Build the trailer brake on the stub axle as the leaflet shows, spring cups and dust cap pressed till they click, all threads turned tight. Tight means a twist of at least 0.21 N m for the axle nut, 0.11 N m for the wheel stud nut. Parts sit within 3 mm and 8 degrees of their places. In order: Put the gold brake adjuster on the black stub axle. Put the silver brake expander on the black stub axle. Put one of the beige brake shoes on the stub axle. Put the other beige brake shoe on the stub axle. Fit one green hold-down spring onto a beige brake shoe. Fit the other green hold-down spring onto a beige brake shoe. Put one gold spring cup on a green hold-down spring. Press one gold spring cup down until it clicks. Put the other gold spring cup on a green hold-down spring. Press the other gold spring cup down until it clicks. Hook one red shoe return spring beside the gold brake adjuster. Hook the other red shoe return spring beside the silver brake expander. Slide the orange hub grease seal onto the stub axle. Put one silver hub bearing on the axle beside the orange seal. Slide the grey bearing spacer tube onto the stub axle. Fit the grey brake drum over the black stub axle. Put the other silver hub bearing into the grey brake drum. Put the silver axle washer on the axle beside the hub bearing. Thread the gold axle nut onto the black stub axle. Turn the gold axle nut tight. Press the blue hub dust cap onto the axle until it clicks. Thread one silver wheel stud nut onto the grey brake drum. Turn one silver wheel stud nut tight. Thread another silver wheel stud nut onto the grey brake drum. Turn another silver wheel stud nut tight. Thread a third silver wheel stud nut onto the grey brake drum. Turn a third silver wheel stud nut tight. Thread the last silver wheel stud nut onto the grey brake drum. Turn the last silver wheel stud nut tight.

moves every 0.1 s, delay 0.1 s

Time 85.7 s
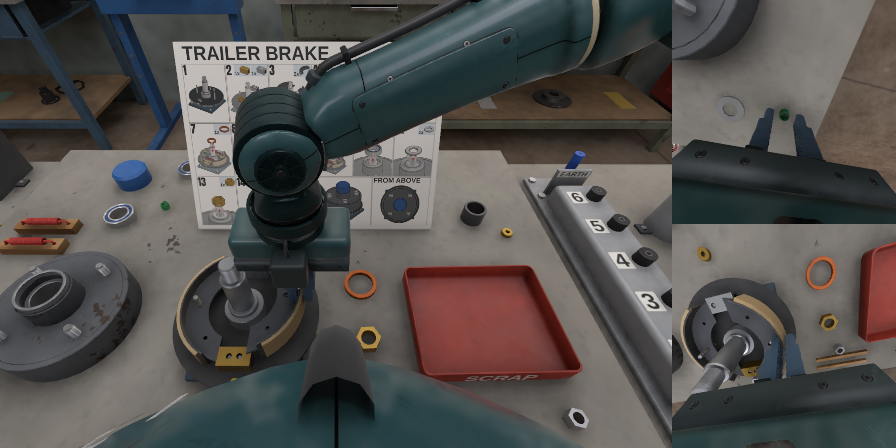C548 R490592301499600500600501499007e559511307 L371611270500600500499500400029e377553195

R500510500502499500500 L500502500
R500508500502500500500
R500505500501502500500
R500503500499503500500
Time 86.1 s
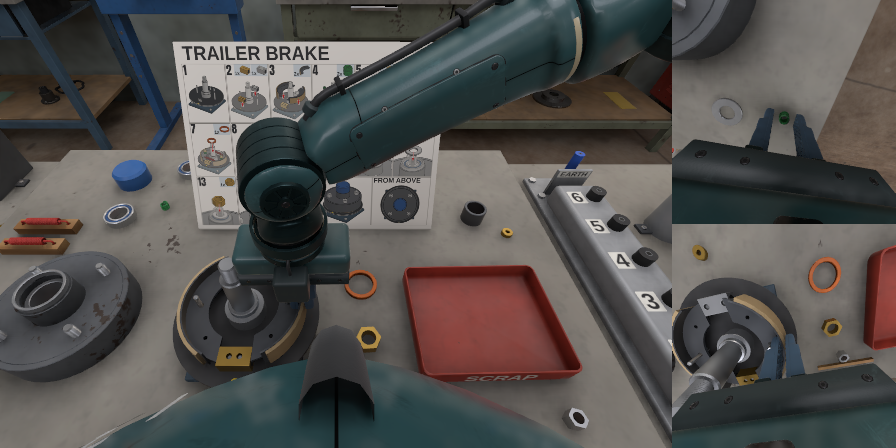C548 R490597301500600504600500500007e557512308 L371613270500600500499500400029e377552195

R500502500497502501500
R500502500496500501500
R500501500
R500501500499499500500
